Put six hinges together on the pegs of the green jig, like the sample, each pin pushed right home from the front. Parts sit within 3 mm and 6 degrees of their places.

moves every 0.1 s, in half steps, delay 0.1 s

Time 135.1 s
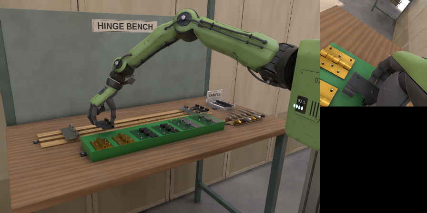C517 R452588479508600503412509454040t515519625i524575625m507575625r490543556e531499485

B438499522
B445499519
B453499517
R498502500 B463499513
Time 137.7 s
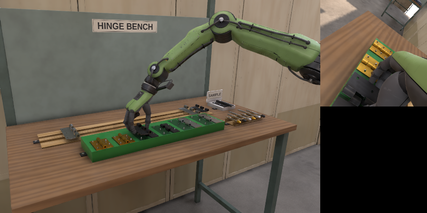C517 R481592476507600503415508448040t515519625i524575625m507575625r490543556e555500489

Rt500511498i499494499
hold
hold
hold
R500500500502500502500
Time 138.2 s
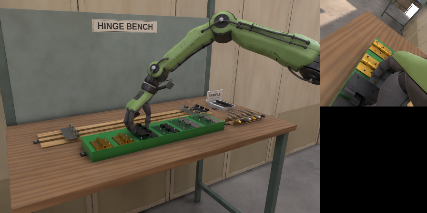C517 R481592476507600503415508448040t515519625i524575625m507575625r490543556e555500489

R500504498
R502508498502500500500
R500508498502500498500
R500508500504500499500
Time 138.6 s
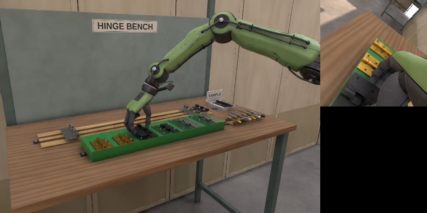C517 R481593476507600505415508448040t515519625i524575625m507575625r490543556e555500489

R500510498
R500510498504500501500
R500506498
hold
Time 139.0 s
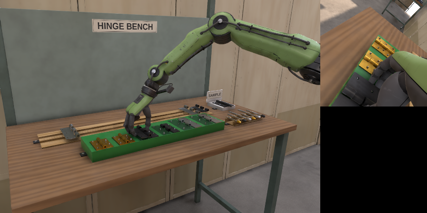C517 R481595476507600507415510448040t515519625i524575625m507575625r490543556e554501488

R500502500
hold
hold
Rt500506499i500497499m500497499
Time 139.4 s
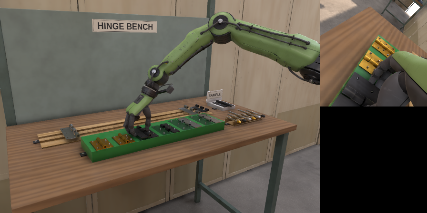C517 R481595476507600507415510448040t515519625i524575625m507575625r490543556e554501488

R500502500500500498500t501500500i500500501m500499500
Rt500498500i500502500m500502500
Rt500497500i500503500m500503500
Rt500496500i500504500m500504500
